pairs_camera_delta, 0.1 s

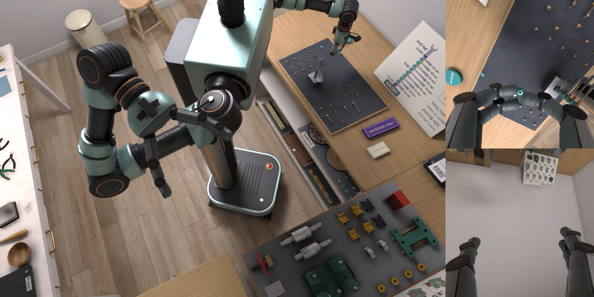R -49 21 532, 69 73 1, 72 -68 15, 126, tips 0 -75 146, 12 74 147, -12 74 147. L 541 -461 1417, 13 40 91, -60 76 -26, 5, tips 0 12 129, 12 -11 130, -12 -8 130. Base. Camera 2130, -12 -41 -90

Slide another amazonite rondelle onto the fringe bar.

R: position x=+0 y=+0 z=+0 rotation rx=+0.0 ry=+0.0 rz=-0.1 | L: position x=-30 y=+8 z=-28 rotation rx=-1.1 ry=-1.7 rz=-2.9 grip=-2 thumb thumb_x=+0 thumb_y=-1 thumb_z=+0 index index_x=+0 index_y=+2 index_z=-1 middle middle_x=+0 middle_y=+0 middle_z=+0 | base forward=+0 left=+0 turn_left=+0.0
